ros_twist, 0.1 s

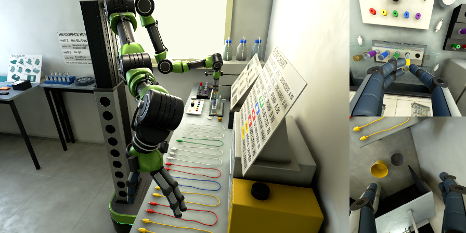R 341 -879 322, 17 -27 -95, 91 -33 26, 126, tips 0 -75 146, 12 74 147, -12 74 147. L 529 335 148, 0 -3 -100, 9 100 -3, 6, tips 0 11 145, 12 -12 146, -12 -13 146. Base. Camera 458 -1247 757, -13 87 -47, 99 13 -3

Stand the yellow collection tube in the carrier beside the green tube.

right_twist: {linear: {x: 0.000, y: 0.000, z: 0.000}, angular: {x: 0.00, y: 0.00, z: 0.00}}
right_gripper: {position: 0.126}
right_thumb: {thumb_x: 0.000, thumb_y: 0.000, thumb_z: 0.000}
right_index: {index_x: 0.000, index_y: 0.000, index_z: 0.000}
right_middle: {middle_x: 0.000, middle_y: 0.000, middle_z: 0.000}
left_twist: {linear: {x: -0.008, y: 0.001, z: -0.073}, angular: {x: 0.00, y: 0.00, z: 0.00}}
left_gripper: {position: 0.000}
left_thumb: {thumb_x: 0.000, thumb_y: 0.000, thumb_z: 0.000}
left_index: {index_x: 0.000, index_y: 0.000, index_z: 0.000}
left_middle: {middle_x: 0.000, middle_y: 0.000, middle_z: 0.000}
cmd_vel: {linear: {x: 0.000, y: 0.000}, angular: {z: 0.00}}
